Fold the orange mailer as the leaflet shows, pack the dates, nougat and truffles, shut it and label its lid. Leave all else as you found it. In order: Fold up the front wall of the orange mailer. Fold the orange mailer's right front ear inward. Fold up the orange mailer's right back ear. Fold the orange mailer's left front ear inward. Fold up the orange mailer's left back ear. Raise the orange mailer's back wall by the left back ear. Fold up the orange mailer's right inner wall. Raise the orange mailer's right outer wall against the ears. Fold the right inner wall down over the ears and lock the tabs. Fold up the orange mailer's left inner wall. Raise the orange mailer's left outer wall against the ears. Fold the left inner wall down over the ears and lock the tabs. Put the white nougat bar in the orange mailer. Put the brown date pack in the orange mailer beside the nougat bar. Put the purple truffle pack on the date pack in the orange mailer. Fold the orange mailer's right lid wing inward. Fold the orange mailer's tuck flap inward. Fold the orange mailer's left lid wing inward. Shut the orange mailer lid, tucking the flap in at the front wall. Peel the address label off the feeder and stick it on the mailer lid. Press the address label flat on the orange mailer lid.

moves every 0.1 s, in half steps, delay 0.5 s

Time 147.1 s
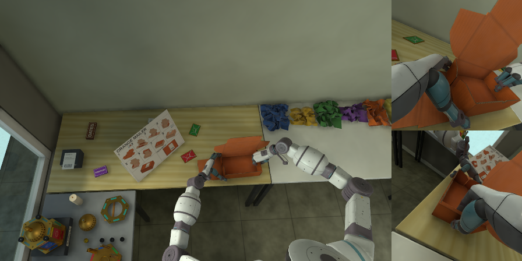C562 R596930424495600502400495493002t522538653i526563652m509556575e707862356 L541933418586550511512502401119t521528642i530354641m507354645e470892277

R510524497 L505508506t499501499i500499498m500499498
R507518498t500506499m500499506 L505508506t500503499i500497498m500498498
R507518498i500501501m500498507 L506508505t501507496i500493494m500493494
Rm500498507 L505508504t503511489i500491492m499490491
Ri500501500m500498507 L503508502500500500500t503508490i500492493
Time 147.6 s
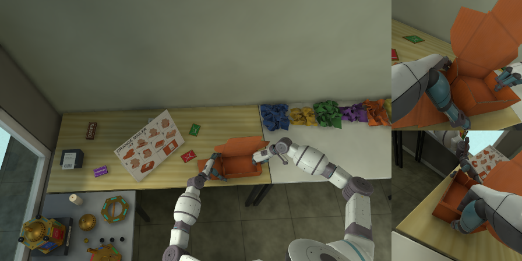C562 R596930424495600501400495493003t522537653i525566653m509557575e707862357 L541934418586550511511501401119t521529642i530352640m507353644e470893278

R502522497t501504499 Lt504503494
R502522497m500499506 Lt505501497
Rm499500506 Lt505501497i499500500
Rt500504499m499500507 L503506502t505501497i499501502
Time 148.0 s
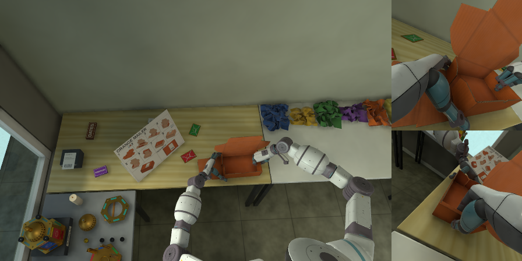C562 R597930424494600500400494494003t521538653i525568654m509556577e708862356 L542934419586550510511501401119t520536639i530347636m507348640e471893278

Lt506501497
hold
Lt506502496
Rm500499506
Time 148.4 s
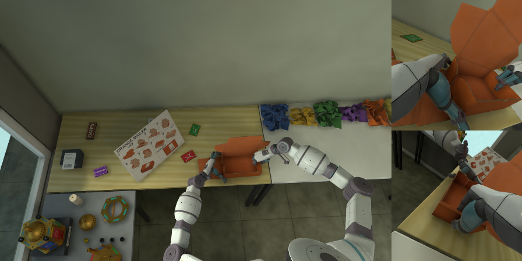C562 R597929424493600500400493494003t521539653i525568653m509555578e708862356 L542935419586550510510502401119t520541632i530341631m506342634e471893278

Lt506503496
hold
hold
Lt505503496
hold
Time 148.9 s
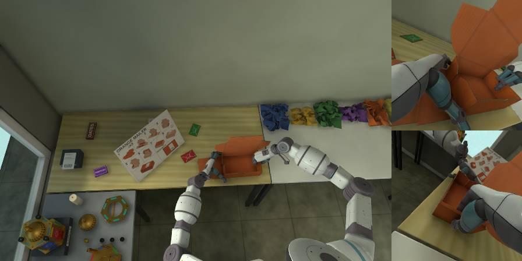C562 R597929424493600501400493494003t521538653i525569654m508555579e708862356 L542935419586550510510502401119t521541632i530342633m506342634e471893278

Lt504503496
Lt504503496
R501526498t501512497i501493498
R501532498t503522493i503483494m500500505
R501536498t503530489i504476489m500500503 Lt503502496
R501542498m500500502
R501546498t503530489m500500502
R502550497i502480490m500499502 Lt503503496
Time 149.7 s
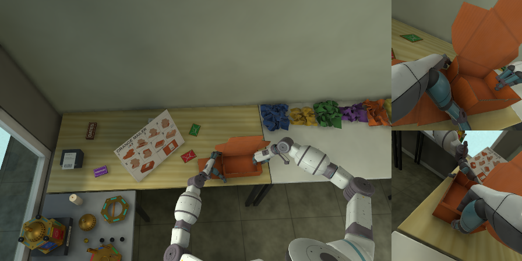C562 R597929424493600501400493494002t521539653i525567653m509555579e708862356 L542935419586550510510502401119t522542631i530342633m506342634e471893279

R502550497t503530489m500499502
Rm500499502
R502550497
hold
